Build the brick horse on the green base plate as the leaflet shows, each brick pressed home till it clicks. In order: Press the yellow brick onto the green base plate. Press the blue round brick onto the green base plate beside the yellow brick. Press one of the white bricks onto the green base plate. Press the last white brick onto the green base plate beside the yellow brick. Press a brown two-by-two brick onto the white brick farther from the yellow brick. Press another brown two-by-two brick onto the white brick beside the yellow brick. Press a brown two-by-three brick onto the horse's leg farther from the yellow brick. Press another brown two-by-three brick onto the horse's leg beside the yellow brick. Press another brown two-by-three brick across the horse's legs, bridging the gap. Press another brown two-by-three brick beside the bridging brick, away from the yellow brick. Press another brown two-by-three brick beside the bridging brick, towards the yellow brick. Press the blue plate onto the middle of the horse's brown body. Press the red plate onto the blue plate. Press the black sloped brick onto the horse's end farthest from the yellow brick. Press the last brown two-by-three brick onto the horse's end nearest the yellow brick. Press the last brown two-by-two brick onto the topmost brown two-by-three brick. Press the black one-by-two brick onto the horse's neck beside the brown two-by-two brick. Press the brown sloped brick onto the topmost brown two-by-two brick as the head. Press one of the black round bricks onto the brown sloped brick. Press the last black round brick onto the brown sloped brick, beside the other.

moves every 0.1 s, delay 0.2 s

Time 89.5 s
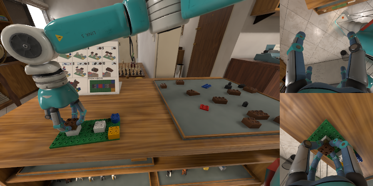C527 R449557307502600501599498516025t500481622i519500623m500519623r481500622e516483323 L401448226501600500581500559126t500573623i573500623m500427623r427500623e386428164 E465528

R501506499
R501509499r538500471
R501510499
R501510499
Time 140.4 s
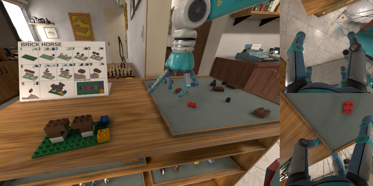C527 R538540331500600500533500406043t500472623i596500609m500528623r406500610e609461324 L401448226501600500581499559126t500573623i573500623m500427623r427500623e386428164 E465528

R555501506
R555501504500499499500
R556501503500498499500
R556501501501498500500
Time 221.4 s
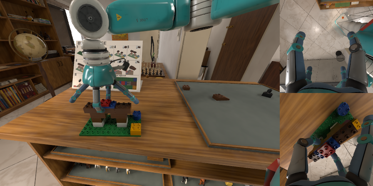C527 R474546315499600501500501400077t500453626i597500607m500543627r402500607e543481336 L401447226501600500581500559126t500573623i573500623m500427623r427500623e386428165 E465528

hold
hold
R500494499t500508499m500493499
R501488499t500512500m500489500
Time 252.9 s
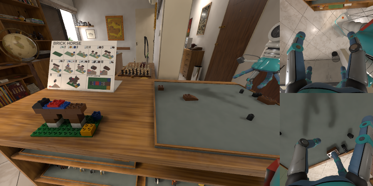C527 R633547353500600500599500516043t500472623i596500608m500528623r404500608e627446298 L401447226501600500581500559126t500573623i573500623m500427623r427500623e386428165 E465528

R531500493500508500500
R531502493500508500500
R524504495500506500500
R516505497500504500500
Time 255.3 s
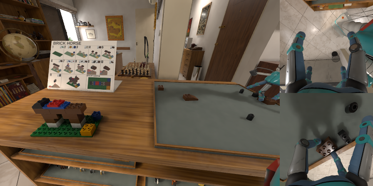C527 R649560350500600500600500502036t500475623i596500608m500525623r404500608e626455304 L401447226501600500581500559126t500573623i573500623m500427623r427500623e386428165 E465528

Rt500505500m500496500
Rt500505500m500496500
Rt500501500m500499500
R500499500t500512494i498500502m500482492r502500502
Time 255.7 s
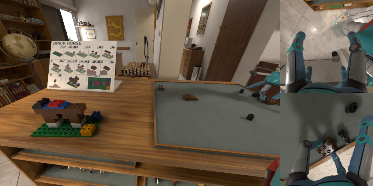C527 R649560350500600500600500502029t500480624i596500608m500522623r404500608e626455304 L401447226501600500581500559126t500573623i573500623m500427623r427500623e386428165 E465528

Rt500523486i495500504m500467479r504500504
Rt500530478m500460467r505500504
R500497500t500529479i495500504m500461468r505500504
R500495500i495500504m500460469r505500504
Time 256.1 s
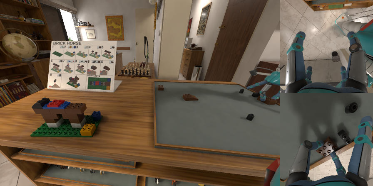C527 R649560350500600500600500502025t500482623i594500611m500521623r406500610e626455304 L401447226501600500581500559126t500573623i573500623m500427623r427500623e386428165 E465528

R500488499t500528480i495500504r505500504
R500479499t500528481i494500504r506500504
R494471499500498500500i494500504m500460468r506500504
R482467496500496500500i494500504r506500504
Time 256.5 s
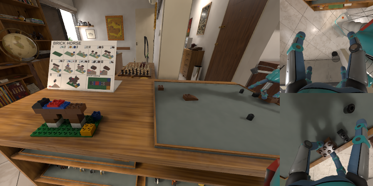C527 R649555350500600500600500502025t500483622i587500616m500521622r412500615e626452302 L401447226501600500581500559126t500573623i573500623m500427623r427500623e386428165 E465528

R468471494500494500500i494500503r506500503
R456479493500492500500
R448488492500491500500
R445494492500490500500i497500502r504500502e500493493
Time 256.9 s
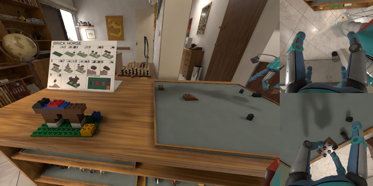C527 R636544348500600500599500511025t500483622i580500620m500521622r420500620e627442294 L401447226501600500581500559126t500573623i573500623m500427623r427500623e386428165 E465528

R445496493499490500500i496500502r504500502
R445495493500489501500
R446495492500489501500i499500500
R445494493500488500500i499500500
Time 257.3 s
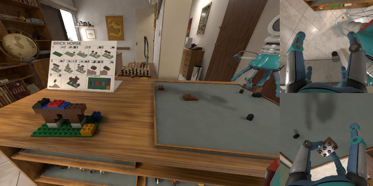C527 R612542344500600500597500526025t500483622i576500622m500521622r424500621e627440292 L401447226501600500581500559126t500573623i573500623m500427623r427500623e386428165 E465528

R445494494499488500500
R445493494500487500500
R446492494500487500500
R446492493500487501500
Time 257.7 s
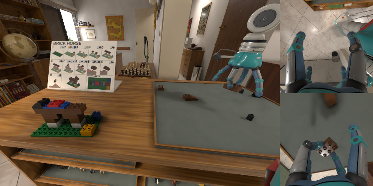C527 R589540342500600500590500543025t500483622i575500622m500521622r424500622e626443297 L401447226501600500581500559126t500573623i573500623m500427623r427500623e386428165 E465528

R446492494500486501500
R446491494500486500500
R446490494500486500500
R446490493500486501500
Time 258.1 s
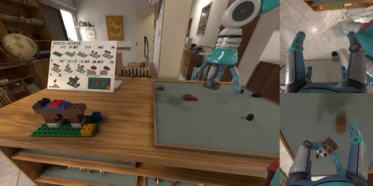C527 R565537339500600500579500561025t500483622i575500622m500521622r424500622e622451307 L401447226501600500581500559126t500573623i573500623m500427623r427500623e386428165 E465528

R446490493500486501500e471525535
R446490493500485500500e467523535
R446490492500485500500e461523534
R446490492500486500500e455522532
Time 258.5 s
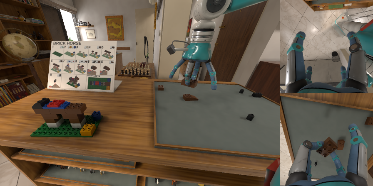C527 R541533336500600500564500577025t500483622i575500622m500521622r424500622e611462322 L401447226501600500581500559126t500573623i573500623m500427623r427500623e386428165 E465528

R446491491500487500500e453516528
R447491491500487500500e449514524 Le500501500
R447491490500486500500e448512520
R446491490500487501500
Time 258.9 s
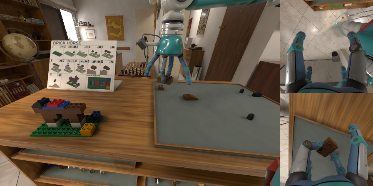C527 R518529333500600500547500588025t500483622i575500622m500521622r424500622e590469334 L401447226501600500581500559126t500573623i573500623m500427623r427500623e386428165 E465528

R447494488500488501500
R447493487500488500500
R447494486500488500500
R447495486500488501500
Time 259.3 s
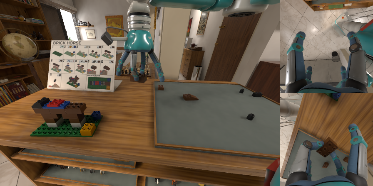C527 R494526328500600500530500595025t500483622i575500622m500521622r424500622e566473339 L401447226501600500581500559126t500573623i573500623m500427623r427500623e386428165 E465528

R447496485500489501500
R448498484501490500500
R449501483501491500500
R452505483500492501500
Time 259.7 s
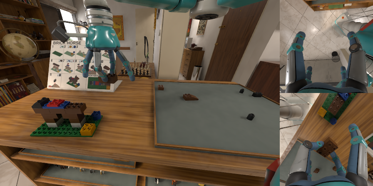C527 R471525321500600500513500599025t500483622i575500622m500521622r424500622e542474337 L401447226501600500581500559126t500573623i573500623m500427623r427500623e386428165 E465528

R460510485500493501500
R470516488500494501500
R482517493500496501500
R492516496
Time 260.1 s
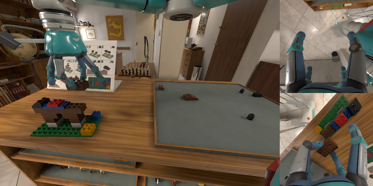C527 R454530315500600500502500600025t500483622i575500622m500521622r424500622e525476330 L401447226501600500581500559126t500573623i573500623m500427623r427500623e386428165 E465528

R499512499
R501507500
hold
Rt500527482m500460467
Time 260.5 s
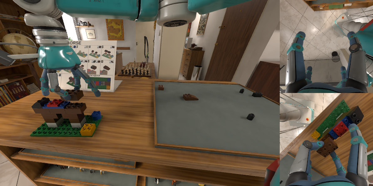C527 R452536315500600499501501600025t500483622i575500622m500521622r424500622e523479328 L401447226501600500581500559126t500573623i573500623m500427623r427500623e386428165 E465528

R500499499
hold
hold
hold
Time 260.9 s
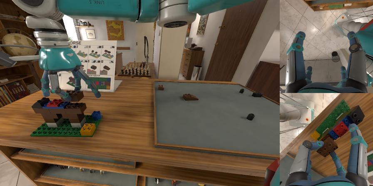C527 R451536314500600499501501600025t500483622i575500622m500521622r424500622e523480328 L401447226501600500581500559126t500573623i573500623m500427623r427500623e386428165 E465528

Ri513500493r488500493
Ri517500489r484500490
Ri517500489r483500489
Ri514500489r486500489
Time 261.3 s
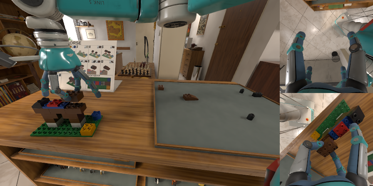C527 R451536314500600499501501600025t500483622i584500617m500521622r417500618e523480328 L401447226501600500581500559126t500573623i573500623m500427623r427500623e386428165 E465528

Rr491500492
Rr494500495
hold
hold
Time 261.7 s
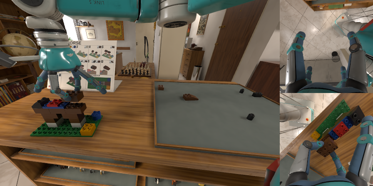C527 R451536314500600499501501600025t500483622i596500608m500521622r404500608e523480328 L401447226501600500581500559126t500573623i573500623m500427623r427500623e386428165 E465528

hold
R502501498501499500500
R502503497502499500500
R502505498
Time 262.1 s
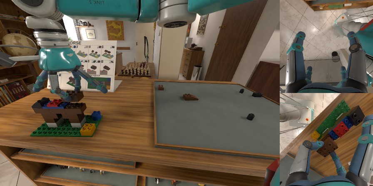C527 R451536314500600500501500600025t500483622i598500607m500521622r401500606e523480328 L401447226501600500581500559126t500573623i573500623m500427623r427500623e386428165 E465528

R501506499
R500506499
R499505499
R499504499
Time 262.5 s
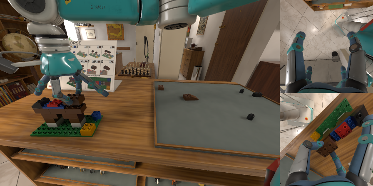C527 R452539314500600501500499600025t500483622i598500607m500521622r401500606e523481328 L401447226501600500581500559126t500573623i573500623m500427623r427500623e386428165 E465528

R499502500
hold
R500499499
hold
